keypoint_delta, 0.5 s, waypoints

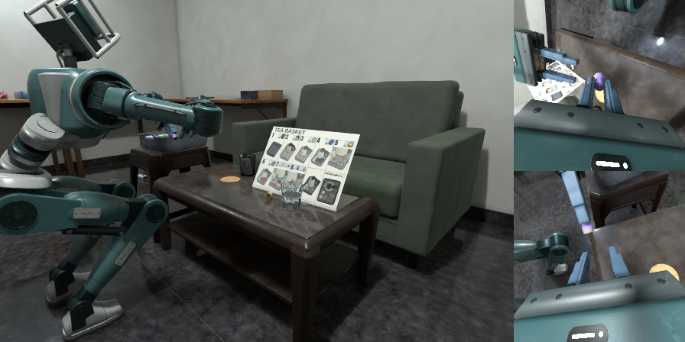R -312 178 1256, -52 65 56, 74 0 68, 36. L -386 175 1311, 50 71 -49, -51 70 50, 18. Base. Camera 817, 0 26 96, 100 1 0

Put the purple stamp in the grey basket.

R589541457561546501582547469 L485486572488514522489528525 B500500500
